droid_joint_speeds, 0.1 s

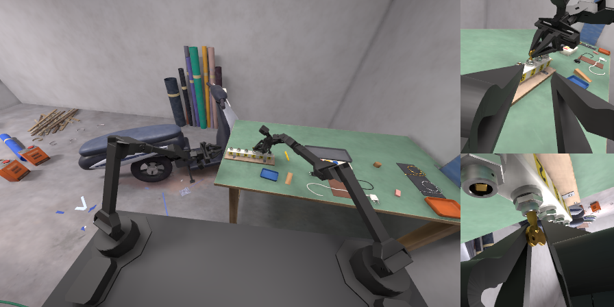R joints 26 61 35 44 52 -61, 642 -60 891, 26 74 -63, -94 35 2, 10. L joints 20 33 105 127 58 33, 540 143 947, 45 -89 -6, -89 -45 0, 26. Camera -124 10 1514, 74 8 -66, 11 -99 0

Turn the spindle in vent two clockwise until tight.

[0.19, -0.02, -0.18, -1.01, 0.00, 1.32, 0.85, 0.00, 0.00, 0.00, 0.00, 0.00, 0.00, 0.60]
